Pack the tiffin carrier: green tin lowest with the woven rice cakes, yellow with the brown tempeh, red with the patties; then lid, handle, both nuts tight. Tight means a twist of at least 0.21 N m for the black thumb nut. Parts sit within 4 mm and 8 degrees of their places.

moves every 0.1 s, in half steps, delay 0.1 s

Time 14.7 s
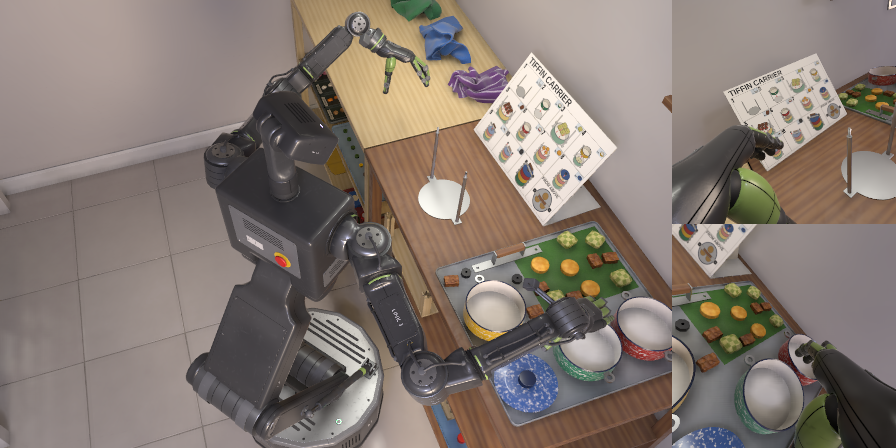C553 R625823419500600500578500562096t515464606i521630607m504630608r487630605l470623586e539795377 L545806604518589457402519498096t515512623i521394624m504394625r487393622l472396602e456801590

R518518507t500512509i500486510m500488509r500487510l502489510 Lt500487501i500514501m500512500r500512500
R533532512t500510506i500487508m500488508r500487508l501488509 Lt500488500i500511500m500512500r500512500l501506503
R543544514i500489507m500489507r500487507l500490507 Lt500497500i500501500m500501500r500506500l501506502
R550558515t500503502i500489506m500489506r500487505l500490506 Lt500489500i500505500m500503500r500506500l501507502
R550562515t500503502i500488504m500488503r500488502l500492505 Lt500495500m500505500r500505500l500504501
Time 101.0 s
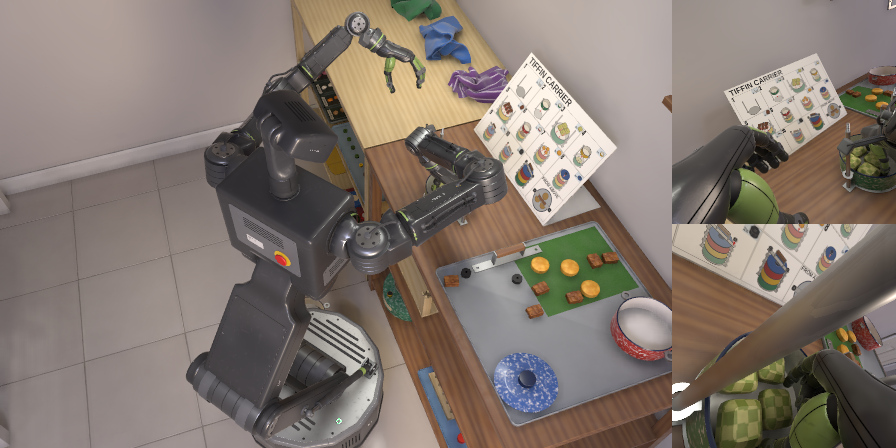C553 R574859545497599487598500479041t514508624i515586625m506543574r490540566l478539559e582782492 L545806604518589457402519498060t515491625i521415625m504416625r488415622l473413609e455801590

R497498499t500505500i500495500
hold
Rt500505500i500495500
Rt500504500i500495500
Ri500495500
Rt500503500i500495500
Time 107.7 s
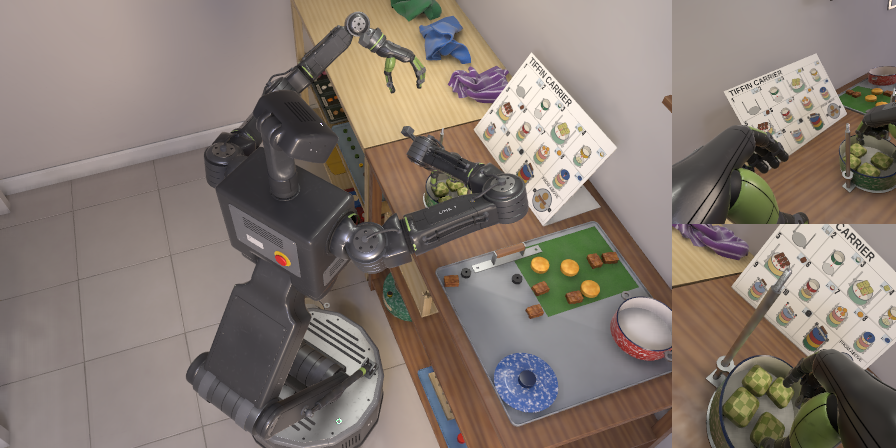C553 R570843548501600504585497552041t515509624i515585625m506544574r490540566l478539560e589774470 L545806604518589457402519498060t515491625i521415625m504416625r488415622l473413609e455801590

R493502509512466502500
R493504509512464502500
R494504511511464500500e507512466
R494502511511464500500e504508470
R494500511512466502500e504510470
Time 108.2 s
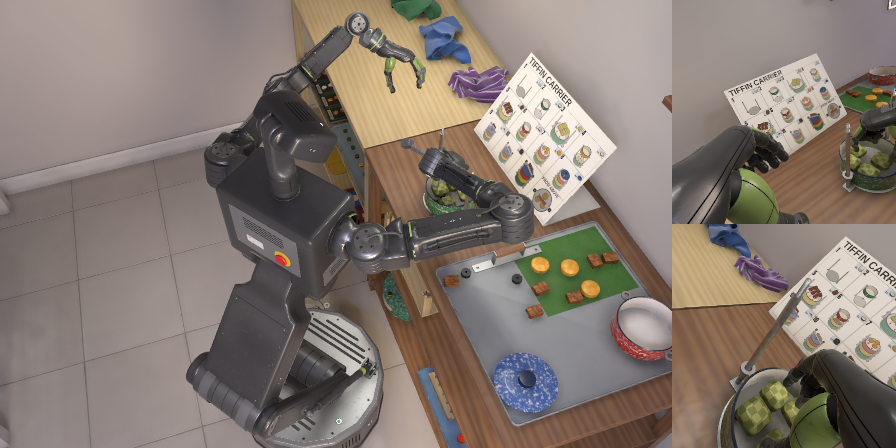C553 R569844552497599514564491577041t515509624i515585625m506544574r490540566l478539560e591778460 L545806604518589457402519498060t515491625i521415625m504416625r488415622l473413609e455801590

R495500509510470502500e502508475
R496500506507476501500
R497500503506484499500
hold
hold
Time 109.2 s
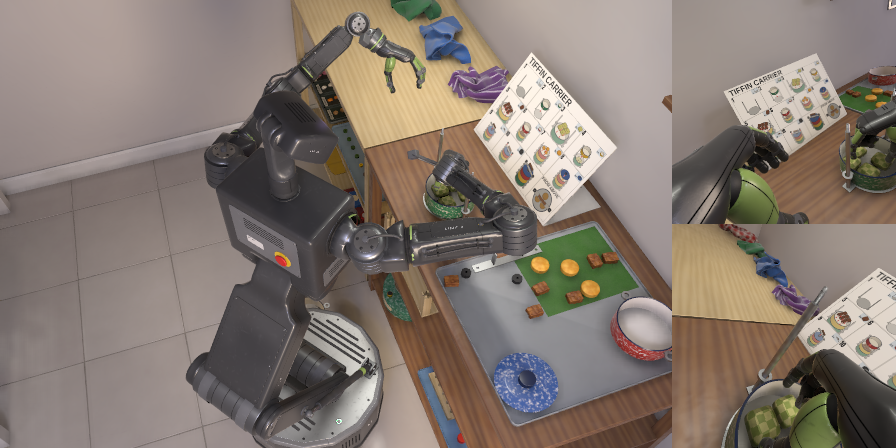C553 R568846554490598518541488590041t515508624i515585625m506544574r490540566l478539560e592779454 L545806604518589457402519498060t515491625i521415625m504416625r488415622l473413609e455801590

R494540501
R494538501
R496530500
R497520499
R497516499
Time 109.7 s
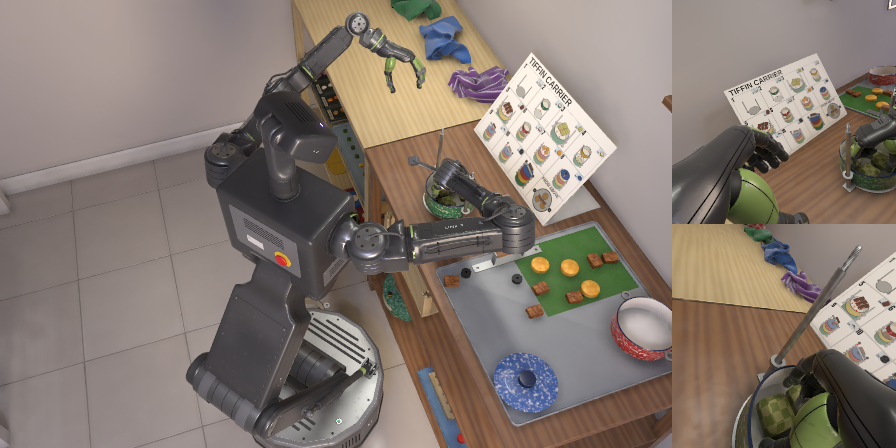C553 R567855554487598514541492591042t515508624i515585625m506544574r490540566l478539560e592784458 L545806604518589457402519498060t515491625i521415625m504416625r488415622l473413609e455801590

R497514499
R497508499
hold
hold
Rt500504500i500495500
hold
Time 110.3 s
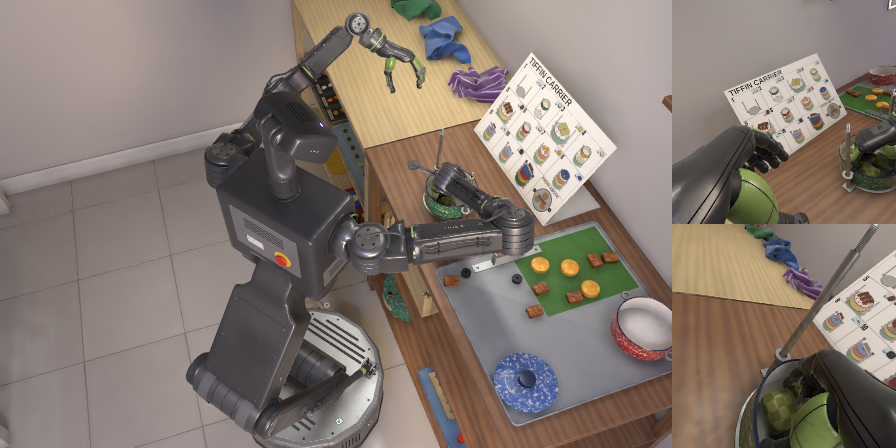C553 R567859554487598514541492591042t515508624i515585625m506544574r490540566l478539560e593786458 L545806604518589457402519498060t515491625i521415625m504416625r488415622l473413609e455801590

Rt500504500i500495500
Rt500504500i500495500
Ri500495500
Rt500503500i500495500
Rt501500500i500499500
Rt500505499i500495499m500500499r500500499l501500499
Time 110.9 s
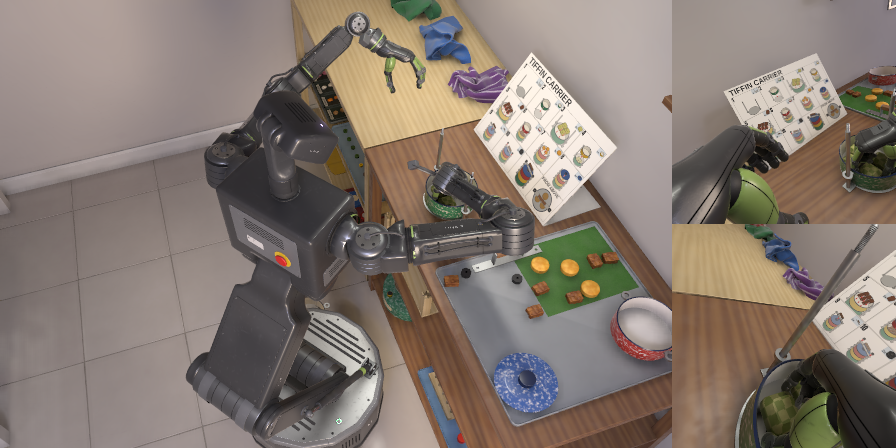C553 R567859554487598514541492591032t515513624i515577626m506544574r490540566l478539560e593786458 L545806604518589457402519498060t515491625i521415625m504416625r488415622l473413609e455801590

Rt500507499i500494499m500500497r500500497l501500497
Rt500508499i501492499
Rt500508500m500500497r500500497
Rm500500497r500500497l500500498
Ri500493499m500500497l500500498
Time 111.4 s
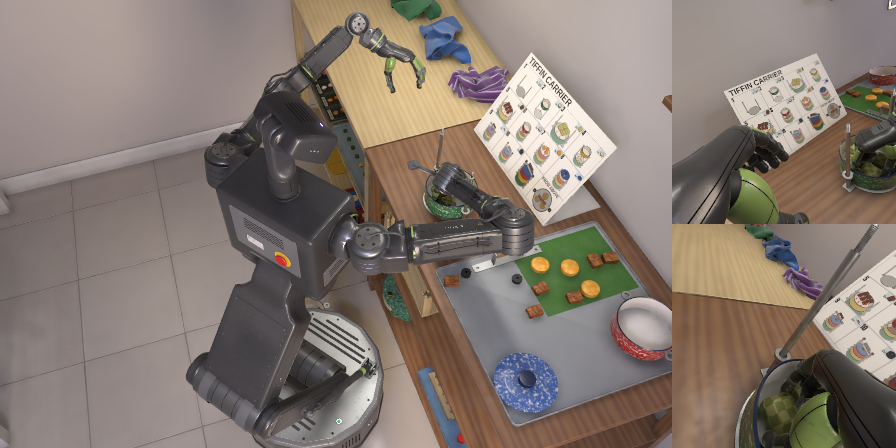C553 R567859554487598514541492591029t515515624i516575625m506544570r490540562l479540557e593786458 L545806604518589457402519498060t515491625i521415625m504416625r488415622l473413609e455801590

R497498499500498500500m500500497r500500497l500500498
R499496498m500500497l500501498
R498494496
R498494494500498500500t500508499i501492499m500501498r499501499l500501498
R497498493t500506499i501494499r500501499
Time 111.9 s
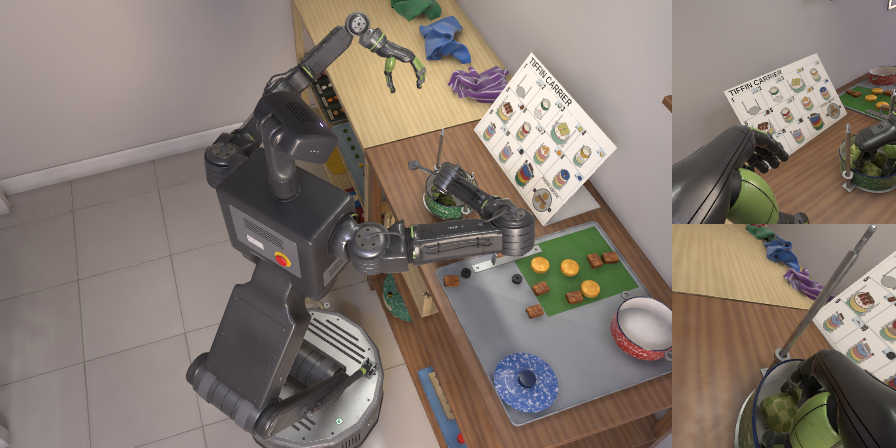C553 R567858554487598514540492591028t515516625i515575625m506544566r491540559l479541554e593785458 L545806604518589457402519498060t515491625i521415625m504416625r488415622l473413609e455801590

Rt500502500i500498500m500500501r501500500l500499500
Rt500498500i500502500r500499501l500499501
R497498499t500496500i500504500r500499501
Rt500495500i500505500
Ri500505500
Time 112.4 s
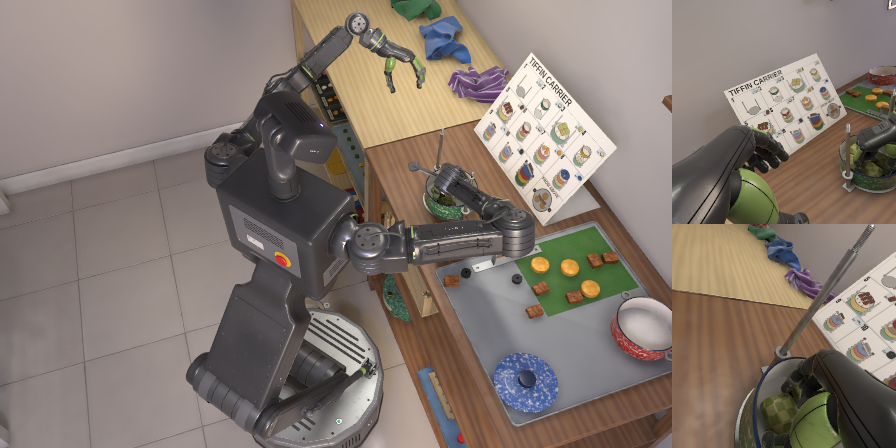C553 R567858553486598514539492592032t515514625i515577625m506544567r491540559l478540554e593786457 L545806604518589457402519498060t515491625i521415625m504416625r488415622l473413609e455801590

Rt500498500m500499504r500500503l500500502
R497496499m500499505l501499503
R498484501m500500506l501498503e499486503
R498466501r500500502l501499503e498476501
R499446498t500501500r500500502e497470493
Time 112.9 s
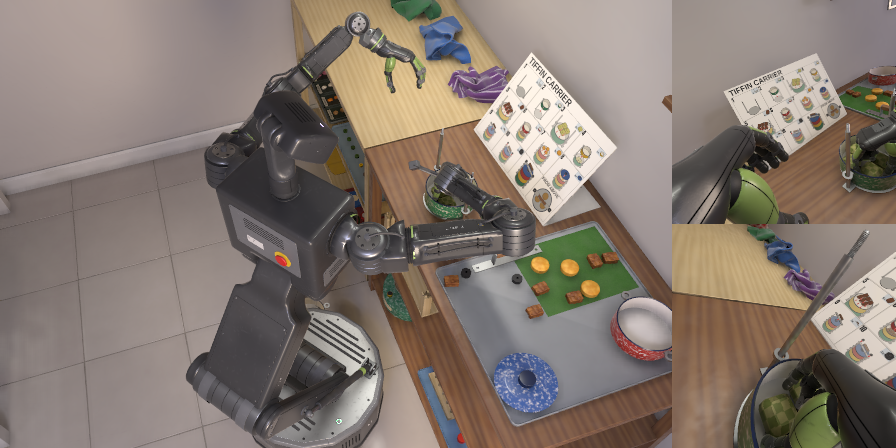C553 R567856553486598514539492592036t515511625i515581625m506543572r491539562l479538557e593784457 L545806604518589457402519498060t515491625i521415625m504416625r488415622l473413609e455801590

R505434496499498498500t500499500i500502500m500500501e496462485
R513444494496496486500r500500502l500500501
R520462496493494473500
R520480496488492466500r499501501l500501501
R520488496487492464500r499501501
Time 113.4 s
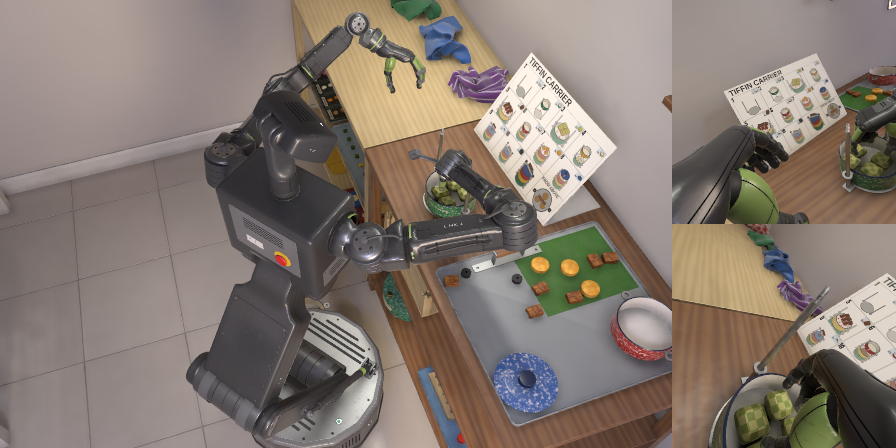C553 R571844552499599511535490593038t515510624i515583625m506543574r491539565l479538559e591776455 L545806604518589457402519498060t515491625i521415625m504416625r488415622l473413609e455801590

R522492495489492464500
R522494495489492464500
R522498495489494464500
R522502495489494465500e498506525
R520506496490492467500
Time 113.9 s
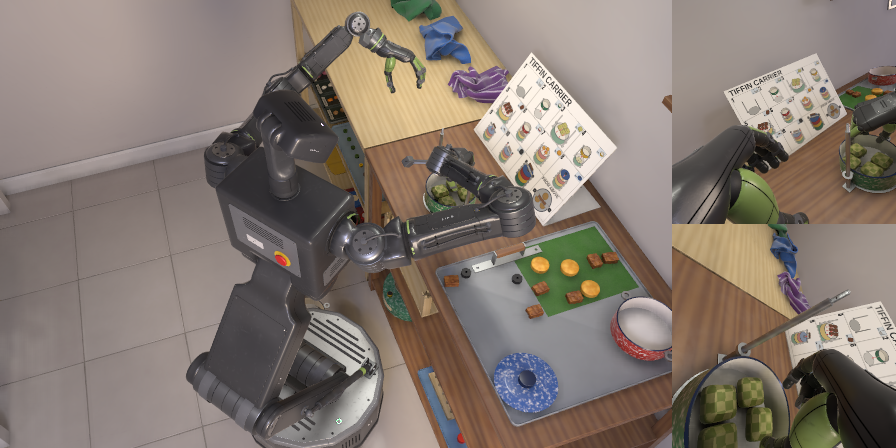C553 R579843551532595501525490596038t515510625i515583625m506543574r490540566l479539559e590772461 L545806604518589457402519498060t515491625i521415625m504416625r488415622l473413609e455801590

R517506495492494471500
R514502496492496477500
R507500497496498485500e500508511
hold
R499498498499500498500
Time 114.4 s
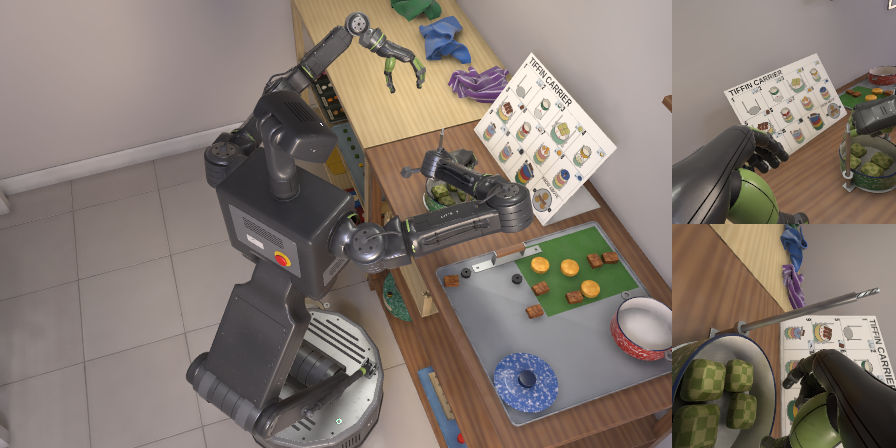C553 R584844550551586498519491598038t515510625i515583625m506543574r490540566l479539559e590773465 L545806604518589457402519498060t515491625i521415625m504416625r488415622l473413609e455801590

hold
R497498499
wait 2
R498516496503500497500
R500532496504500494500
R503544497
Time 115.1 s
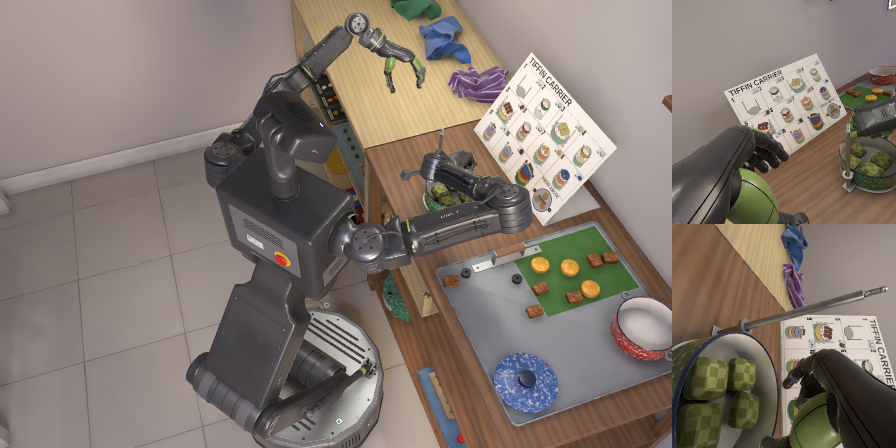C553 R584847550553585498519490598038t515510625i515583625m506543574r490540566l479539559e590775465 L545806604518589457402519498060t515491625i521415625m504416625r488415622l473413609e455801590

R504546498
R504540498e504540505
R502528499e506538498
R499522498502500499500e502526504
R497516499
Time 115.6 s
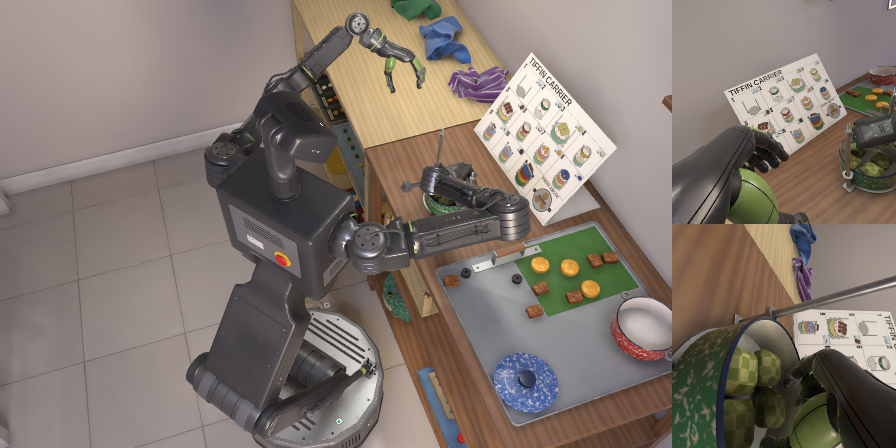C553 R585857550553585499519489598038t515510625i515583625m506543574r490540566l479539559e591784466 L545806604518589457402519498060t515491625i521415625m504416625r488415622l473413609e455801590

R497508499
hold
hold
Rt500504500i500494500
hold
Rt500504500
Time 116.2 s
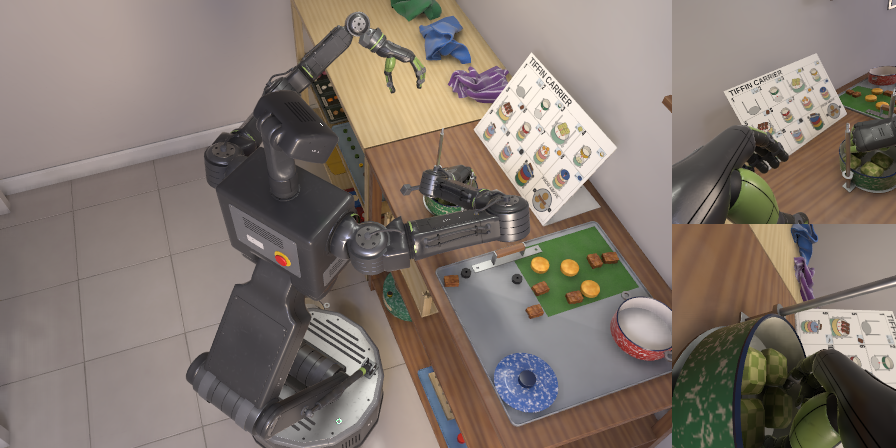C553 R585859550553585499519489598035t515512625i515580625m506543574r490540566l479539559e591785467 L545806604518589457402519498060t515491625i521415625m504416625r488415622l473413609e455801590

Rt500504500i500495500
Ri500495500
Rt500504500
Rt500502500i500498500
Rt501506499i501494499m500500498r500500498l500500498
Rt501507499m500500497r500500497
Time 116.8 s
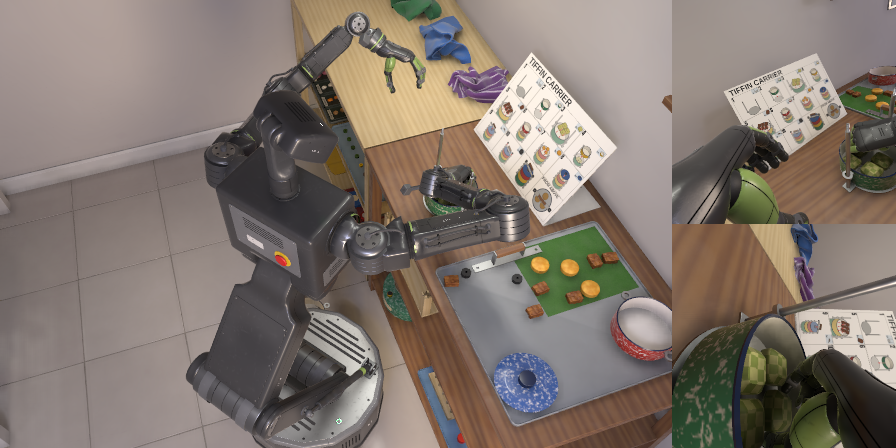C553 R585859550553585499519489598029t515515625i515576625m506543574r490540566l479539559e591785467 L545806604518589457402519498060t515491625i521415625m504416625r488415622l473413609e455801590

Rt501508499i501492499m500500497l501500497
Rt500507499m500500497r500500497
Rm500500497r500500497l501501498
Rt500507499m500500497l500500498
Rm500500497r500500497l500500498
R496496495500498500500
R492494492500496500500i501493499m500500497r500501498l500501498
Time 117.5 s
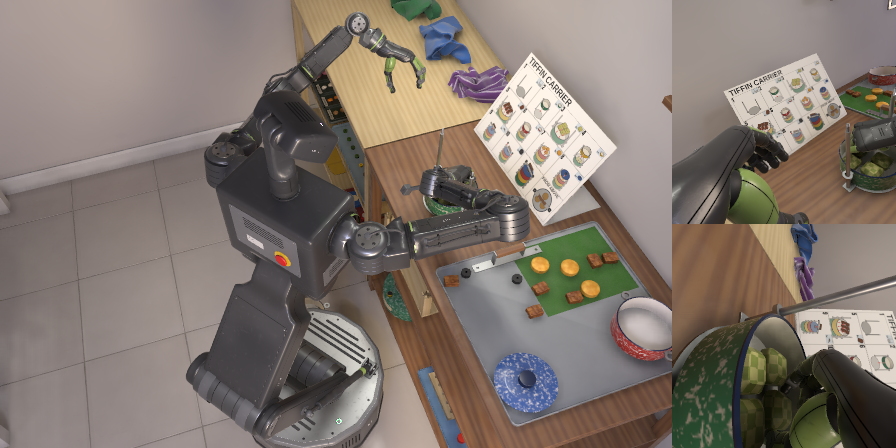C553 R585859549553585499519489598026t515518624i515574625m506544567r490540560l479540554e592785466 L545806604518589457402519498060t515491625i521415625m504416625r488415622l473413609e455801590

R491494489500496500500
R489496485500494500500
R489498485500494500500t500507499i500493499m500501499r500501499l500501499
R491500489500496500500t500505500i500495500m500501500
R495500493t500502500i500498500
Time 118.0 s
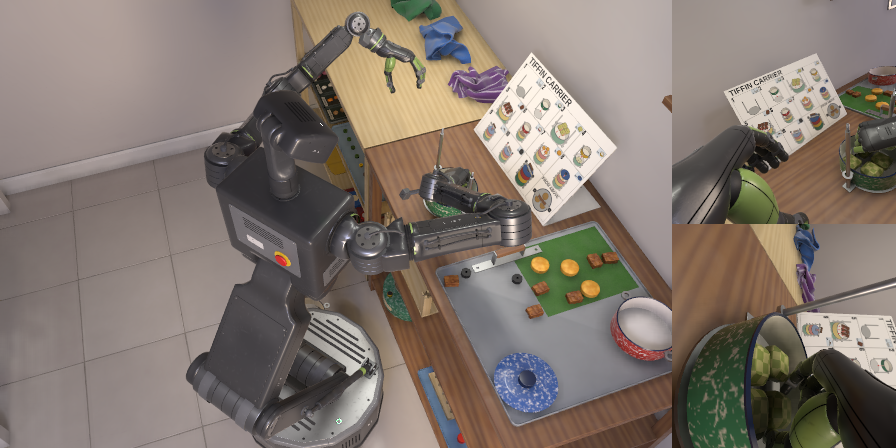C553 R583859547553585502515489598025t515518624i516573625m506544564r490541558l478541553e592785463 L545806604518589457402519498060t515491625i521415625m504416625r488415622l473413609e455801590

R498500496t500499500i501501500m500499501r500499501l500499501
Rt500496500i501504500m500499500
Ri500503500
hold
R497498499t500499500i499502500m500500504r500500502l501500502
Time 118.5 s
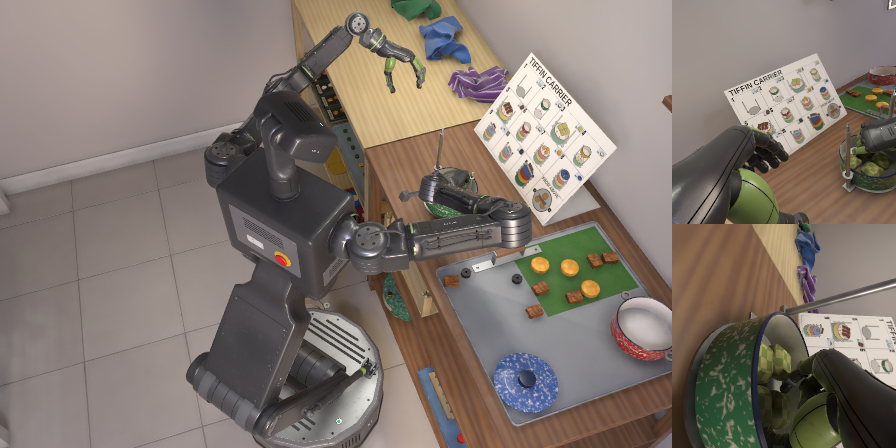C553 R583859546553585502514489598030t515515624i516576625m506543565r490540559l478540553e592786463 L545806604518589457402519498060t515491625i521415625m504416625r488415622l473413609e455801590

R497496499m500500506r500499503l501498503
R497484499m500500506r500500502
R497466499i500501500m500500505r500500502l501499503
R494446502r500500502l500500502
R491432504501500502500t500495500i500506500m500500503e495462493
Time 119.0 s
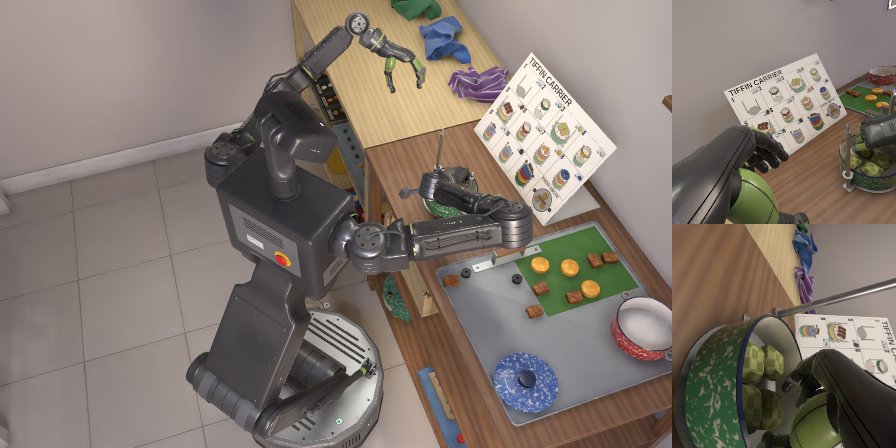C553 R582854546553585502514489598031t515514624i515578625m506543572r490540562l479539557e592784462 L545806604518589457402519498060t515491625i521415625m504416625r488415622l473413609e455801590

R482440508504504514500t500493500i500508500r500500502l500500502
R474456511507508525500r500500502
R472472512510510533500r500500502
R472482512511510535500
R472490512511510535500
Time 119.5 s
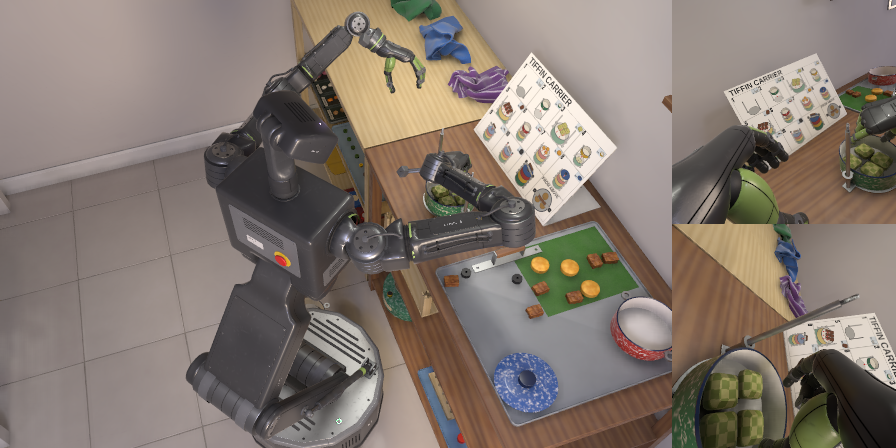C553 R577843548536593504522487597042t515508624i515586625m506543574r490540565l479539559e592778459 L545806604518589457402519498060t515491625i521415625m504416625r488415622l473413609e455801590

R472492512511510535500
R474496511510510533500
R478498509508508529500e500502496
R483500507507506521500e501502497
R489498505505504511500
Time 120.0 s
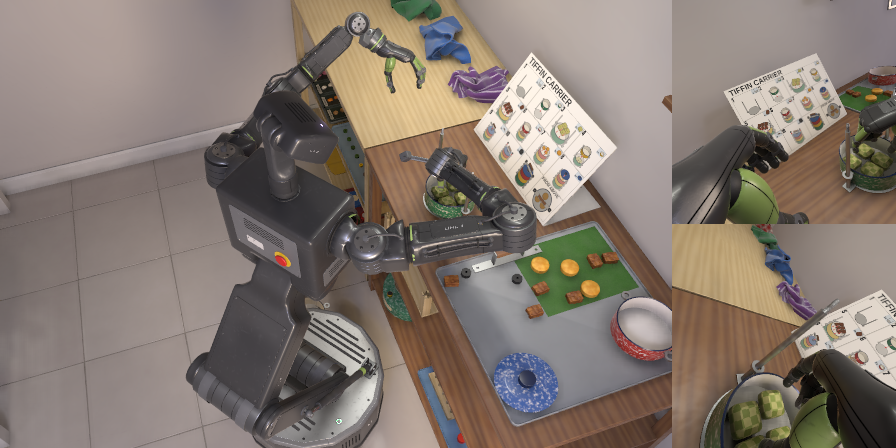C553 R569842552508599510534488593042t515507624i515586625m506543574r490540565l479539559e592780456 L545806604518589457402519498060t515491625i521415625m504416625r488415622l473413609e455801590

R494500501502502506500
hold
hold
R498496501500506500500t500502500i500499500
R500496500503512501500t500506500i500495500m500500499r500501499l500501499
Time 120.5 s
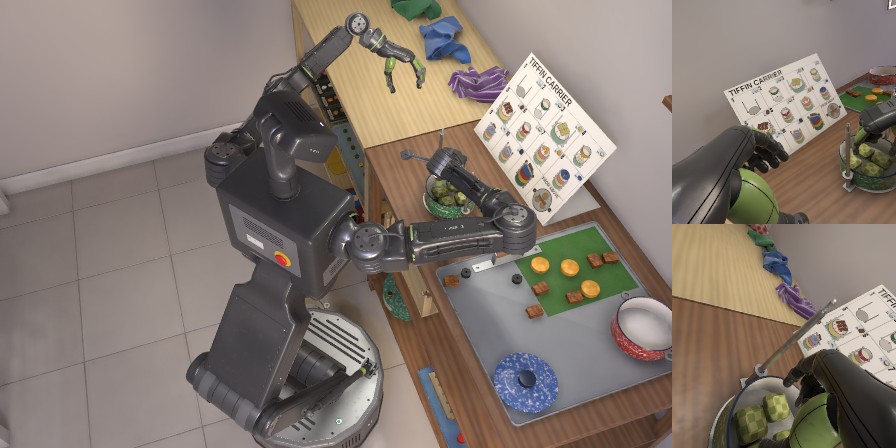C553 R568843552504599511536488593042t515507624i515586625m506543574r490540565l479539559e592780456 L545806604518589457402519498060t515491625i521415625m504416625r488415622l473413609e455801590

R503496501503520501500t500501500i500499500m500501500r500500501l500501500
R505496502503528501500
R505496502505534502500m500500501l500500501
R506496504505538502500
R506496504505538502500
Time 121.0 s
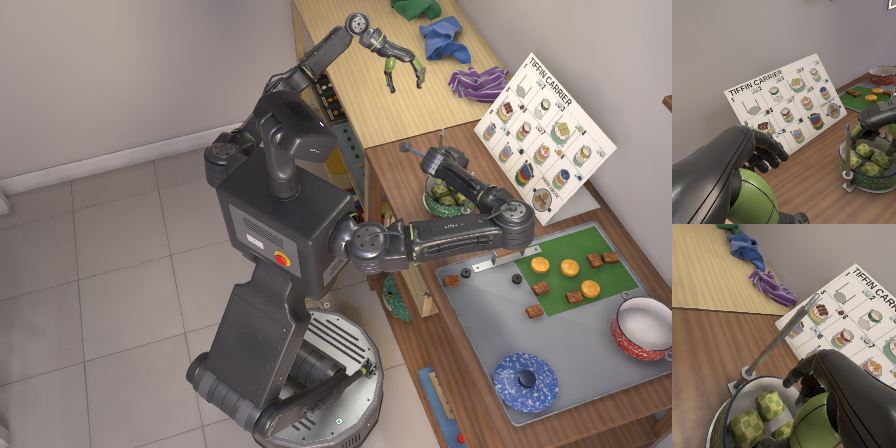C553 R570842553505599514557486581040t515509624i515585625m506544574r490540566l478539559e592781459 L545806604518589457402519498060t515491625i521415625m504416625r488415622l473413609e455801590

R506496504505538502500e495496535
R505494502505538502500
R505494502505536502500
R506496504505536502500
R506496504505538502500
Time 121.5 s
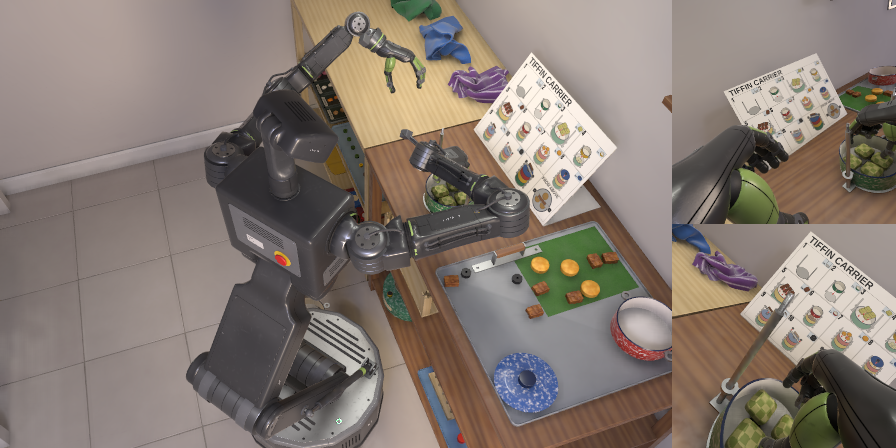C553 R572841554507598517582485555040t515509624i515585625m506543575r490540566l478539560e591782468 L545806604518589457402519498060t515491625i521415625m504416625r488415622l473413609e455801590

R505498502505538502500
R506498504505538502500e490500537
R506500504503536503500
R506500504505536502500
R505502502505538502500
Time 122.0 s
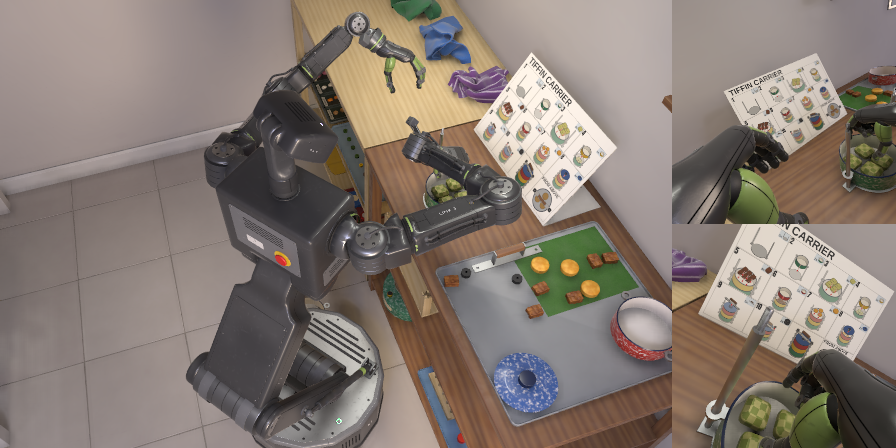C553 R575841556510598519596486523040t515509624i515585625m506543575r490540566l478539560e589782477 L545806604518589457402519498060t515491625i521415625m504416625r488415622l473413609e455801590

R505502502505538502500
R506500504505536502500
R506502504505536502500e485506535
R506502504505538502500
R506500504505538502500
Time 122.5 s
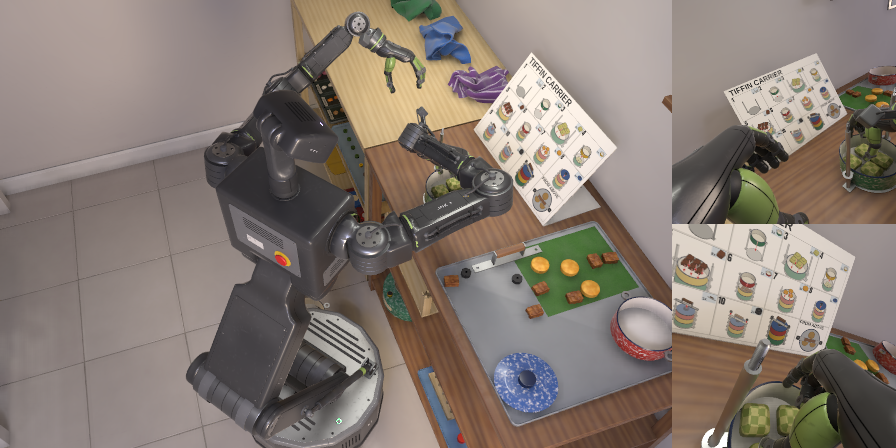C553 R577843557514597520599489487040t515509624i515585625m506543575r490540566l478539560e585785486 L545806604518589457402519498060t515491625i521415625m504416625r488415622l473413609e455801590

R505502502503534503500
R503502503503530503500e488500523
R503500501505522502500e491488515
R503498501503514501500
hold
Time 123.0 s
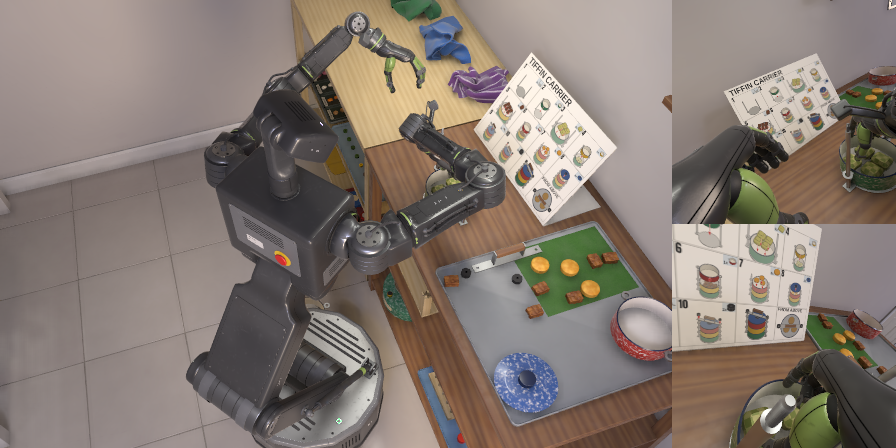C553 R578843558516597520592493461040t515509624i515585625m506543575r490540566l478539560e582786492 L545806604518589457402519498060t515491625i521415625m504416625r488415622l473413609e455801590

R499498498500502500500
hold
hold
R497502499503500497500e497496503
R497506499508502494500
R497510497515502489500
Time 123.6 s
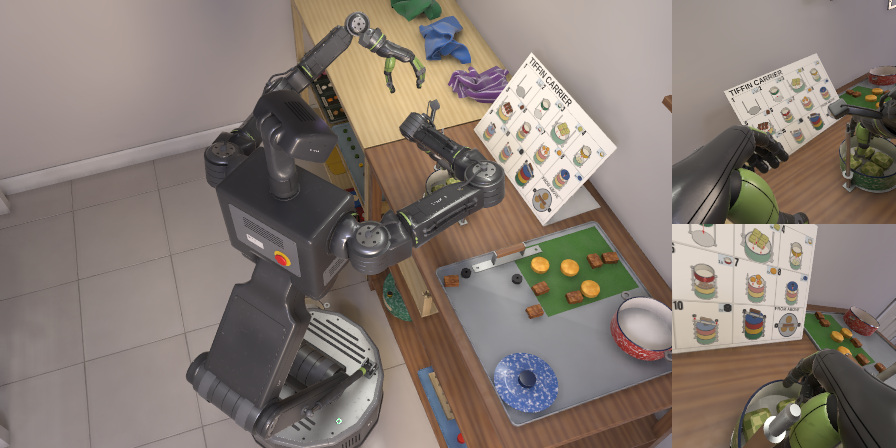C553 R579844558517596520591492459040t515509624i515585625m506543575r490540566l478539560e582785493 L545806604518589457402519498060t515491625i521415625m504416625r488415622l473413609e455801590

R498516496519504488500
R499528498515504489500
R501538502509502492500
R502542504
R502538504
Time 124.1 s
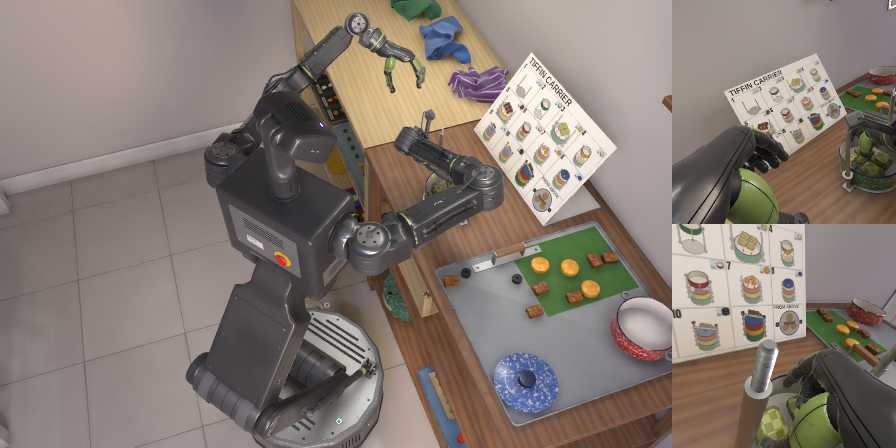C553 R579852559527591532589490455040t515509624i515585625m506543575r490540566l478539560e582791493 L545806604518589457402519498060t515491625i521415625m504416625r488415622l473413609e455801590

R499528503502500499500
R499520498
R498518496e496506506
R499514498
R498506501
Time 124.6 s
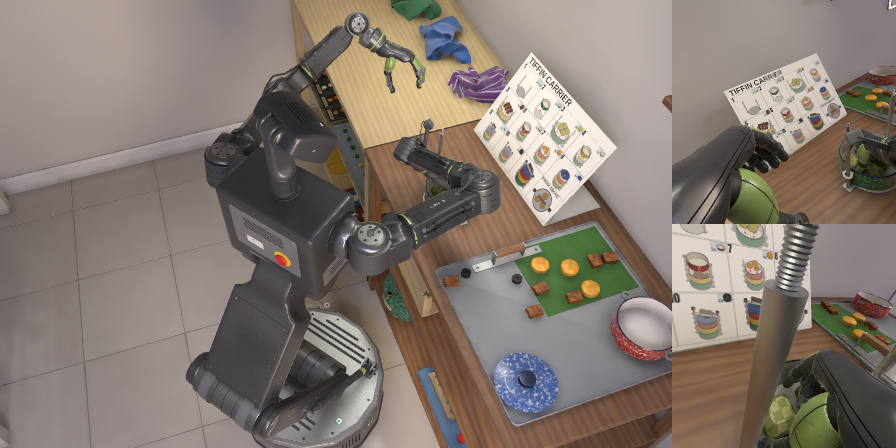C553 R579859559527591532589490455040t515509624i515585625m506543575r490540566l478539560e581794494 L545806604518589457402519498060t515491625i521415625m504416625r488415622l473413609e455801590

hold
R499498498
Rt500505500i500495500
hold
Rt500505500i500495500
Rt500504500i500495500
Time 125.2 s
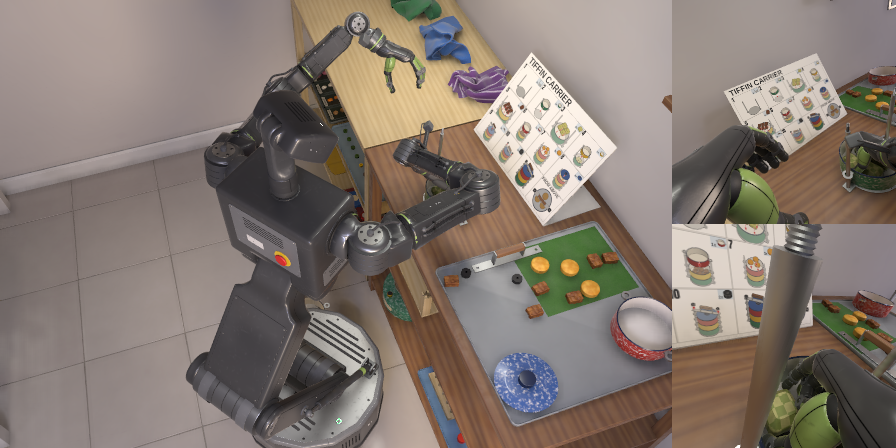C553 R579860560527591532589490455034t515512624i515580626m506543575r490540566l478539560e581795494 L545806604518589457402519498060t515491625i521415625m504416625r488415622l473413609e455801590

Rt500499500i500499500
Rt500504500i500495500m500500498r500501499l501500499
Rt500507499i500493499m500500497r500500497l501500497
Rm500500497
Rt500509499i501492499m500500497r500500497
Rm500500497r500500497l500500498
Rm500500497r500500497l500500498
R498496496m500500497r500500497l500500498
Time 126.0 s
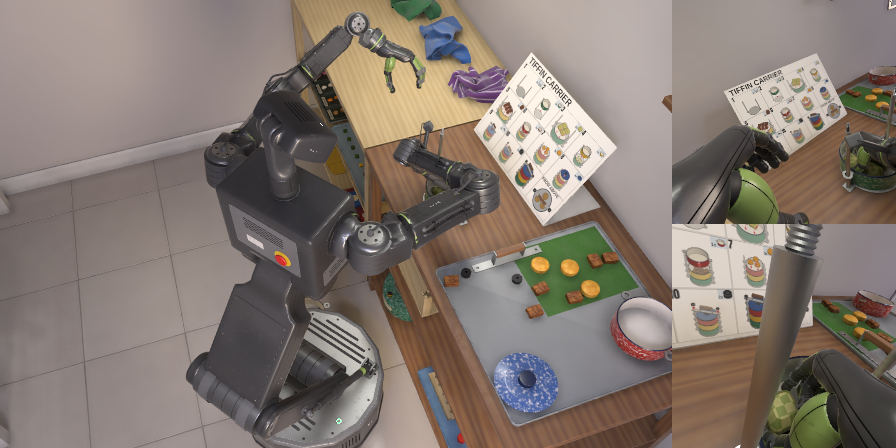C553 R579860560527591532589490455031t515515624i515578625m506544570r490540562l479539556e581795494 L545806604518589457402519498060t515491625i521415625m504416625r488415622l473413609e455801590

R498494494m500500497r500500497l500501498
R498494490500498500500
R497496488500494500500m500500497r499501498l500501498
R498498486500494500500t500505500i500495500m500500499r500501499
Rt500502500i500499500r500500501l500500501
